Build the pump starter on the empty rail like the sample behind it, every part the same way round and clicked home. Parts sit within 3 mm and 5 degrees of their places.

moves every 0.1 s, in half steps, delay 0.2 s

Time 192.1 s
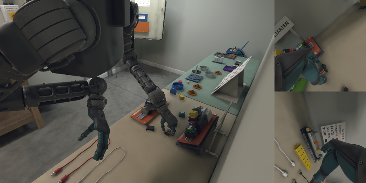C531 R461618347453572448577505436096t515488623i521606624m504606625r487607622e392561337 L548668417503600505425499566032t515485625i515421625m506456568r490458561e485582501

Lt500499500r500501503
hold
Lm500500501r500500501
L500498500
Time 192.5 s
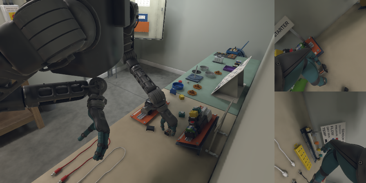C531 R461618347453572448577505436096t515488623i521606624m504606625r487607622e392561337 L548668417503600505425499566031t515485625i515422625m506456574r490460565e485582501

L500494500
L499486502
L499476502498500501500
L502466501492498506500
L501462502486498513500
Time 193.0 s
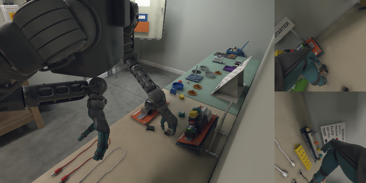C531 R461618347453572448577505436096t515488623i521606624m504606625r487607622e392561337 L548666417503600505425499566031t515485625i515422625m506456574r490460566e486581503

L503466503475498522500
L503476505465496530500
L503488505462496533500
L503500505462496531500
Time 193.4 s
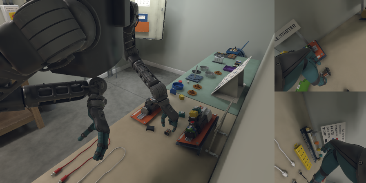C531 R461618347453572448577505436096t515488623i521606624m504606625r487607622e392561337 L547658417492599491424499565031t515485625i515422625m506456574r490460566e493574511

L503504503471496523500
L503506503481496515500
L500504500
hold
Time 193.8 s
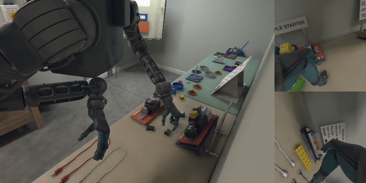C531 R461618347453572448577505436096t515488623i521606624m504606625r487607622e392561337 L547658417474591469423500563031t515485625i515422625m506456574r490460566e504567515

hold
hold
L500500500
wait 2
L500506500
L502516501
L502528501500502500500
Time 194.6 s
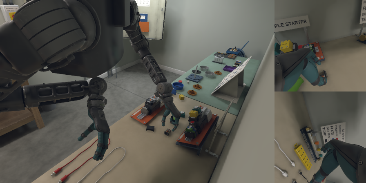C531 R461618347453572448577505436096t515488623i521606624m504606625r487607622e392561337 L547658417472590467422499563031t515485625i515422625m506456574r490460566e505567515

L502534501500504500500
L500534500498504499500
L500528500
L500518500
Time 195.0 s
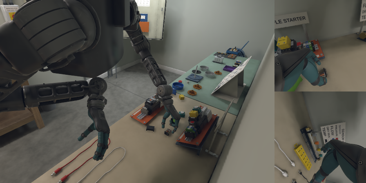C531 R461618347453572448577505436096t515488623i521606624m504606625r487607622e392561337 L547664417472590467423499564031t515485625i515422625m506456574r490460566e509568513

L500510500
hold
hold
hold
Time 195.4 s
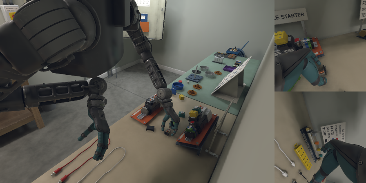C531 R461618347453572448577505436096t515488623i521606624m504606625r487607622e392561337 L547668417472590466424500565031t515485625i515422625m506456574r490460566e510569512

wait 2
Lt500495500i500505500
hold
Lt500495500i500505500
Lt500496500i500505500
Lt500496500i500505500
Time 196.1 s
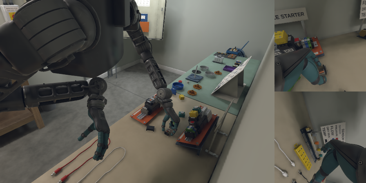C531 R461618347453572448577505436096t515488623i521606624m504606625r487607622e392561337 L547668417472590466424500565024t515480625i515427625m506456574r490460566e510569512

Lt500496500i500505500
Lt500495500i500505500
Lt500495500i500505500
Lt500495500i500505500
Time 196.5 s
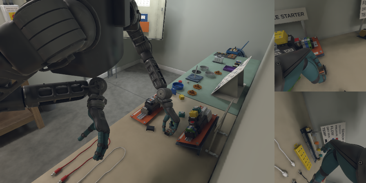C531 R461618347453572448577505436096t515488623i521606624m504606625r487607622e392561337 L547668417472590466424500565015t515475625i515433626m506456574r490460566e510569512

Lt500499499i500502499
Lt500490497i501511497m500500499r500500499
Lt501480494i503519493m500500497r500500497
Lt502474491i504524491
